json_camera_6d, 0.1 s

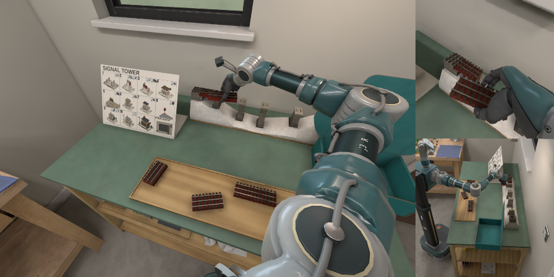R 70 -193 749, -33 60 73, 10 -75 66, 44, tips 15 16 124, 23 77 125, 6 74 125, -10 42 56, -22 42 51. Base. Head -42 46. Camera 605, 0 -69 -72
{"arm": {"position": [0.070, -0.193, 0.749], "rotation": [-0.937, -0.290, -0.193, 0.097, -0.749, 0.656], "gripper": 0.044, "thumb": [0.015, 0.016, 0.124], "index": [0.023, 0.077, 0.125], "middle": [0.006, 0.074, 0.125], "ring": [-0.010, 0.042, 0.056], "little": [-0.022, 0.042, 0.051]}, "base": [0.000, 0.000, 0.000], "head": [-0.733, 0.801]}

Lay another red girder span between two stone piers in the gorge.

{"arm": {"position": [0.097, -0.226, 0.777], "rotation": [-0.921, -0.377, -0.099, 0.234, -0.738, 0.633], "gripper": 0.030, "thumb": [0.016, 0.035, 0.120], "index": [0.022, 0.066, 0.123], "middle": [0.006, 0.064, 0.122], "ring": [-0.010, 0.042, 0.056], "little": [-0.021, 0.042, 0.051]}, "base": [0.000, 0.000, 0.000], "head": [-0.733, 0.801]}
